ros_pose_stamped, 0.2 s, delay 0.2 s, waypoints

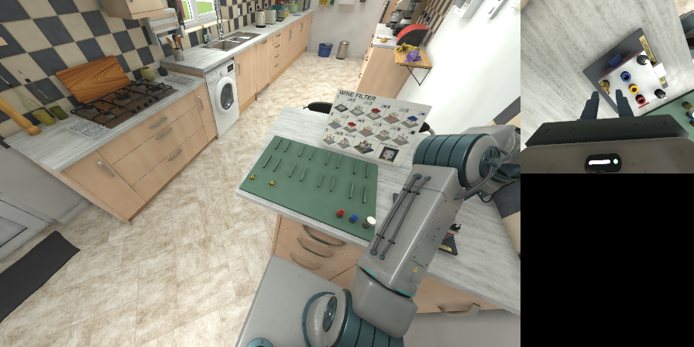R 596 -322 145, 0 0 -100, -86 51 0, 30. Base. Camera -6 182 669, 59 27 -76, 42 -91 0
pose: {position: {x: 0.5958, y: -0.3218, z: 0.1448}, orientation: {x: -0.494, y: 0.869, z: -0.002, w: 0.001}}
gripper: {position: 0.0304}
base: {forward: 0.0000, left: 0.0000, turn_left: 0.000}

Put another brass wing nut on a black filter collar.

pose: {position: {x: 0.5798, y: -0.2386, z: 0.1555}, orientation: {x: -0.568, y: 0.823, z: -0.001, w: 0.000}}
